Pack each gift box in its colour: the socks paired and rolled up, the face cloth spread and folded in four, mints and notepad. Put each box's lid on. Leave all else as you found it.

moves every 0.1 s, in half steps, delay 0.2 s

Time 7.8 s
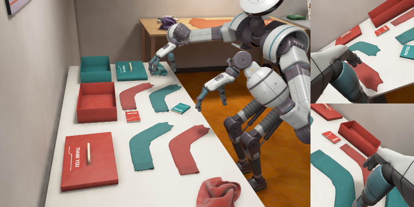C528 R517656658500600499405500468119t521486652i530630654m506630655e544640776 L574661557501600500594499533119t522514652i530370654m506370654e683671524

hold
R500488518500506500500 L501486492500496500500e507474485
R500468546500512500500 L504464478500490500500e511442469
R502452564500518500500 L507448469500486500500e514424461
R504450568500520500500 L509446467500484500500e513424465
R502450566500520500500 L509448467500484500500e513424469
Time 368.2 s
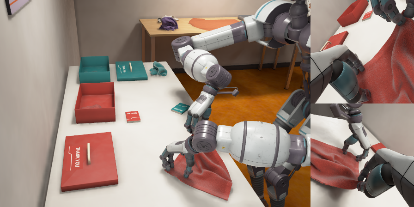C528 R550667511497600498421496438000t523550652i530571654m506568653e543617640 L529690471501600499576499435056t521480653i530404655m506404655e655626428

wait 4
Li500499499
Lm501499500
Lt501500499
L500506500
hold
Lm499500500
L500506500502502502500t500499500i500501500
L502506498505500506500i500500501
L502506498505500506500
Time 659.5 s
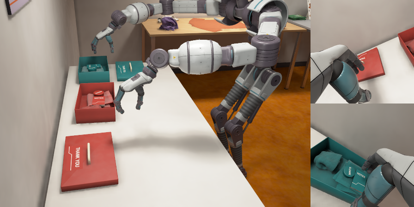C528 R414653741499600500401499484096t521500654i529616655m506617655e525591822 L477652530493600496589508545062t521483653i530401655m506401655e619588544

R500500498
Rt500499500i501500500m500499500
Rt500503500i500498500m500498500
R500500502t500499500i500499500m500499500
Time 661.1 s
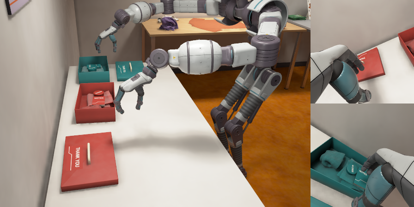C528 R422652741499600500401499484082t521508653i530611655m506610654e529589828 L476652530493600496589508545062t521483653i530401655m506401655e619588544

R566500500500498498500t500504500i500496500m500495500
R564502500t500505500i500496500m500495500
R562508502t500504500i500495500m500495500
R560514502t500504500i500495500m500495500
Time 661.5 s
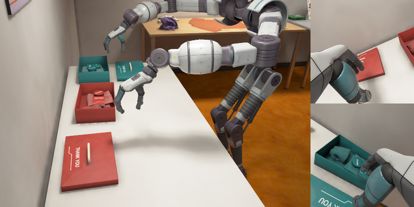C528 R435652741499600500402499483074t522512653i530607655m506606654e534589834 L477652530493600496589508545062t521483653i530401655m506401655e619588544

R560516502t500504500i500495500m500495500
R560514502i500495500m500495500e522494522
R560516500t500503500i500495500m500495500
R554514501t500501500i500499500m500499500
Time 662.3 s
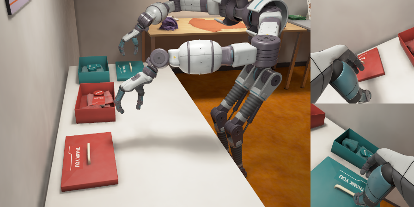C528 R458657742499600500402499483055t522521653i530596655m506596654e545589845 L477652530493600496589508545062t521483653i530401655m506401655e619588544

Ri500501500
Rm500501500
hold
hold
R500500498
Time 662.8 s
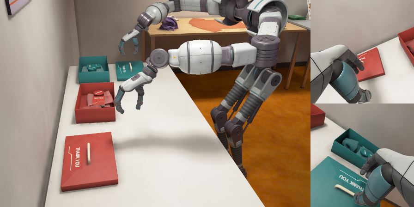C528 R458657742500600500402500483056t522520653i530596655m506596654e544589844 L477652530493600496589508545062t521483653i530401655m506401655e619588544

hold
hold
hold
R504528502t500502500i500497500m500497500
R506558501500502502500t500505500i500496500m500498500
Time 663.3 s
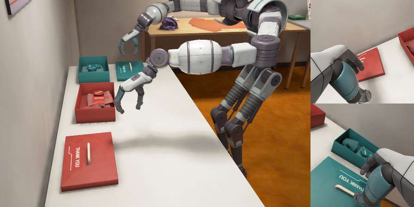C528 R458657742500600500402500483056t522520653i530596655m506597654e544589844 L477652530493600496589508545062t521483653i530401655m506401655e619588544

R506572499500504502500t500501500i500499500m500499500
R506568499t500503500i500497500m500497500e495518492
R504552500t499503500i500496500m500495500e498510496
R502532500t500504500i500495500
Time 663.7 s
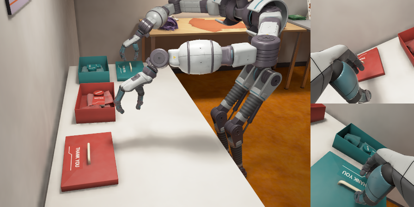C528 R459669742499600500401499484051t522523653i530594655m506595654e544592844 L477652530493600496589508545062t521483653i530401655m506401655e619588544

R502524500t500502500i500498500m500499500
R502526500t501509499i500494499m500497500
R500524500t500501500i500498500m500499500
R500522500
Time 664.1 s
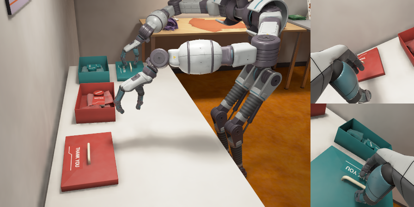C528 R459676742499600500401499484043t522526653i529589655m506590654e544594843 L477652530493600496589508546062t521483653i530401655m506401655e619588544

R500514500t500506499i500495499m500497499
R500506500t499500500i501500500m500499500
Rt500503500i500498500m500499500
Rt500497501i500503501
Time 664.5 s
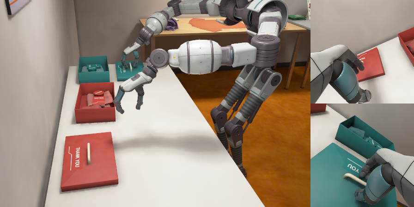C528 R459680742499600500401499484034t522532653i529584654m506587654e543596842 L477652530493600496589508545062t521483653i530401655m506401655e619588544

Rt500500501i500499500m500499500
R500498502t500503500i500496500m500496500
Rt500506500i500495500
Rt500506499i500495500m500496500
R498500500t500505500i500495500m500496500
Rt500504500i500495500m500496500
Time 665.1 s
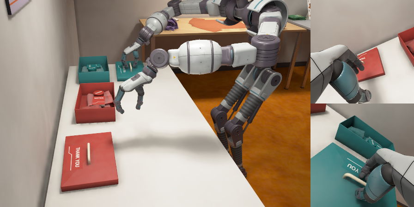C528 R459680742499600500401499484030t522533653i530582655m506584654e543596842 L477652530493600496589508545062t521483653i530401655m506401655e619588544

Ri500495500m500496500
Rt500504500i500495500m500496500
Rt499504500i500495500m500496500
Rt499504500i500495500m500496500
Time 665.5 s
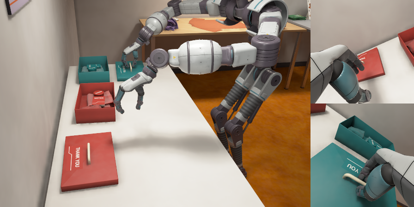C528 R459680742499600500401499484019t522539653i530576655m506580654e543596842 L477652530493600496589508545062t521483653i530401655m506401655e619588544

Rt500504500i500494500m500496500
Rt500505500i500494500m500496500
Rt500500499i500494500m500496500
Rt500499499i500499499m500495500
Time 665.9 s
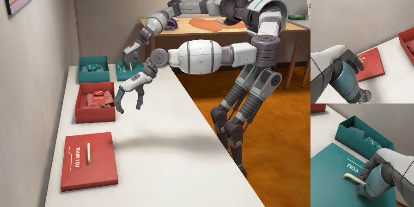C528 R459680742499600500401499484009t521543653i530570655m506575654e543596842 L477652530493600496589508545062t521483653i530401655m506401655e619588544

R500494500t500499500m500495500
R500486500m500495500
R500480500m500495500
R500480500t501511497i500493498m500498499
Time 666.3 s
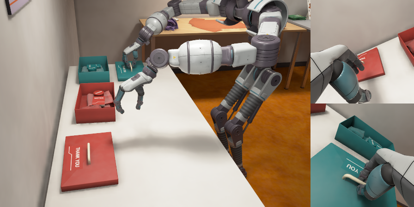C528 R459680742499600500401499484006t521542653i530568655m506569654e543596842 L477652530493600496589508545062t521483653i530401655m506401655e619588544

R500472500t502522492i499486495m500496497
R500462500t503530488i499480492m500494496
R500456500t503527489m500493496
R500456498t504526490i500481492m501490495e500480504
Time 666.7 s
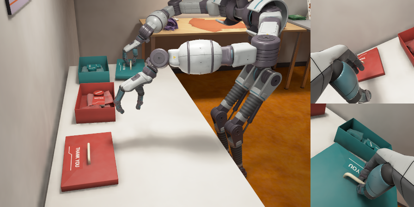C528 R459675742499600500401499484003t521544653i530567654m506567654e544594843 L477652530493600496589508545062t521483653i530401655m506401655e619588544

R500456498t504520492i499482491m500495497
R496454500500498500500i498483492
R494454501m500495498
R494454499500498500500
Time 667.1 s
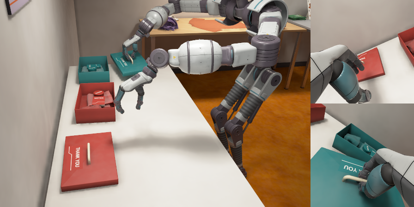C528 R459664742499600500401499484000t520551651i527563653m506563652e545590844 L477652530493600496589508546062t521483653i530401655m506401655e619588544

R496454498500498498500
R496456498500498498500
R498472500500498500500
hold
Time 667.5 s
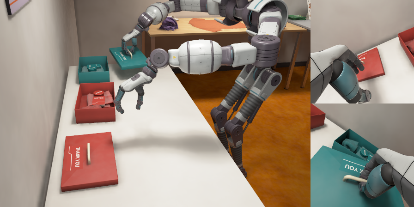C528 R458654742499600500402499482000t520551651i529563653m506563652e545588845 L477652530493600496589508545062t521483653i530401655m506401655e619588544

R500500500t506520492m500495497
hold
hold
hold
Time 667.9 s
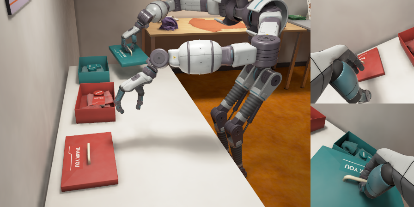C528 R458652742499600500402499482000t520551651i529563653m506563652e545588845 L477652530493600496589508545062t521483653i530401655m506401655e619588544

R481500494498504500500
R461502486496508500500
R452504482496510498500e469502471
R454504482496510498500e471500473
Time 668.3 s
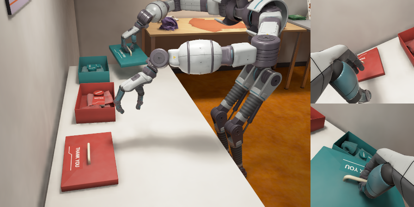C528 R456652741499600499401499483000t520551651i529563653m506562652e544588844 L477652530493600496589508545062t521483653i530401655m506401655e619588544

R454500482496510500500e473504472
R456502482494510501500e473508470
R456502484494510501500e473508468
R456502484496510500500e475508470
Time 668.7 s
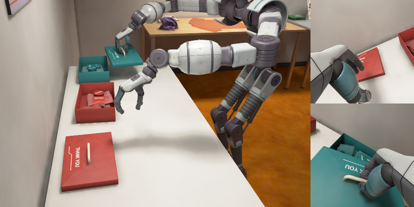C528 R446653737500600496400500490000t520551651i529563653m506562652e537589838 L477652530493600496589508545062t521483653i530401655m506401655e619588544

R454502482496510500500t506519493m501494497e475506468
R458504484496510500500
R475500488
hold
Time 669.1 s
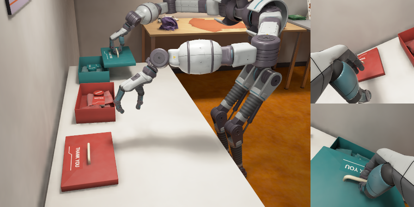C528 R435654733501600492400500499000t520551651i529563653m506562651e531591829 L477652530493600496589508545062t521483653i530401655m506401655e619588544

R500498500500502502500
hold
hold
R471502495
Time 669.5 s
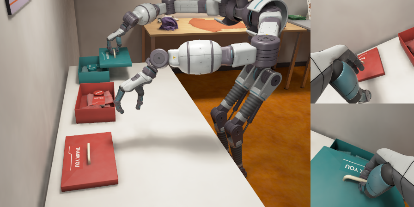C528 R433654732500600491400500501000t520551651i529563653m506562651e530591828 L477652530493600496589508545062t521483653i530401655m506401655e619588544

R443504489498498500500
R432506486
R433508488e470502457
R433506488e470502453
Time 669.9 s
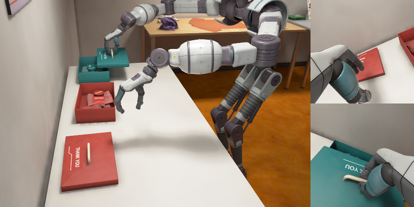C528 R425654730500600490400500500000t520551651i529563653m506562651e526593822 L477652530493600496589508546062t521483653i530401655m506401655e619588544

R433504488500498502500m500493496e472504452
R432506486498498502500e473504450
R437508488
R451506490
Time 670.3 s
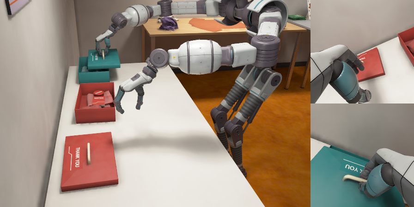C528 R412655728500600490400500500000t520551651i529563653m506562651e521593815 L477652530493600496589508546062t521483653i530401655m506401655e619588544

R469510493
R478512496
R480510496
R478510498
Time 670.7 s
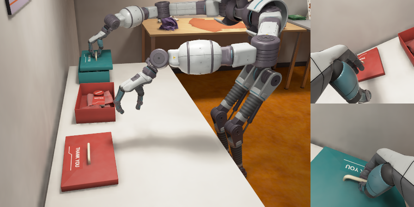C528 R402658726500599489400500499000t520551651i529563653m505561651e517594806 L477652530493600496589508545062t521483653i530401655m506401655e619588544

R480510496
R488506495
hold
hold
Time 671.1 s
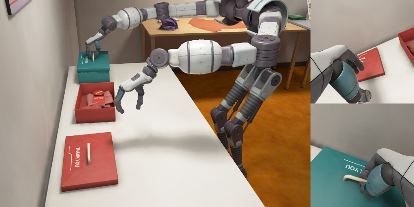C528 R397660725500599489400500499000t520551651i529563653m505561651e515596801 L477652530493600496589508545062t521483653i530401655m506401655e619588544

hold
R500502502500498500500
R498506500498498500500
R498506500498498498500
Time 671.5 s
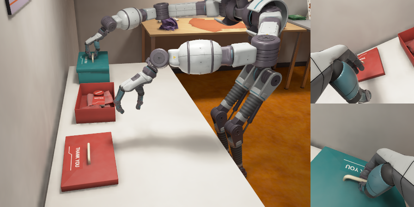C528 R396660725500599489400500499000t520551651i529563653m505561651e515596800 L477652530493600496589508545062t521483653i530401655m506401655e619588544

R500504500498498498500
R500504500498498500500
R500508502
R500510502
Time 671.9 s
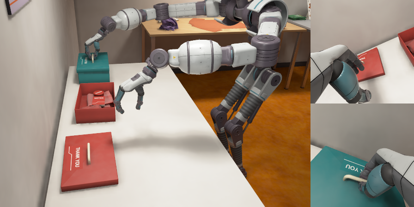C528 R396661725501599488400501498000t520551651i529563653m505561651e515597800 L477652530493600496589508545062t521483653i530401655m506401655e619588544

R500512500
R500516500
R500518500
hold
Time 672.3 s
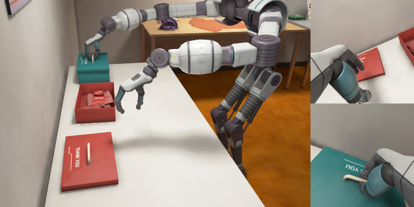C528 R396661725500599487400500497000t520551651i529563653m505561651e515597800 L477652530493600496589508545062t521483653i530401655m506401655e619588544

R500520502
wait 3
R500512500
R500506500
R500500500
R500496500t506518494i500482493m501493496
R498496498500498502500
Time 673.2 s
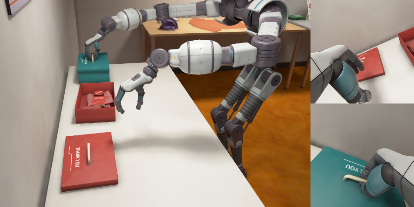C528 R396661725501599487400500497000t520551651i529563653m505561651e515597800 L477652530493600496589508545062t521483653i530401655m506401655e619588544

R498496496e496494496
R498500498502498500500t506521492m502493496e495490494
R498500498504500498500
R500500498504500496500
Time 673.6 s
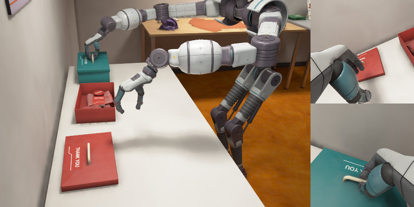C528 R396661725500599487400500496000t520550652i529562654m505560651e515597800 L477652530493600496589508545062t521483653i530401655m506401655e619588544

R500502498504500496500i499482492m500492495
R498502498504500498500
R500502498504500498500
R500500500
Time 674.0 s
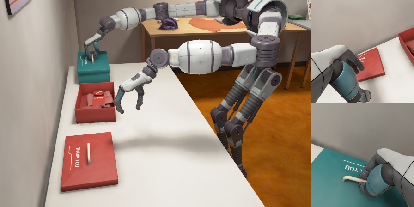C528 R396661724503599490400502496000t521550652i530562654m507560651e514595798 L477652530493600496589508545062t521483653i530401655m506401655e619588544

Rm501494496
hold
hold
R500502502498500500500
hold
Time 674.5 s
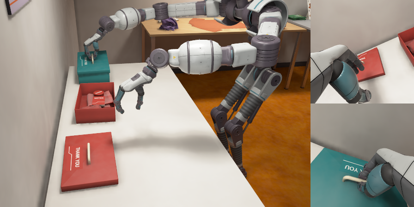C528 R396661724504600491400504496000t521549652i531562654m505559650e513595797 L477652530493600496589508545062t521483653i530401655m506401655e619588544

R500504504498500500500
R502504502496502500500
R502506504
R500506504496502500500
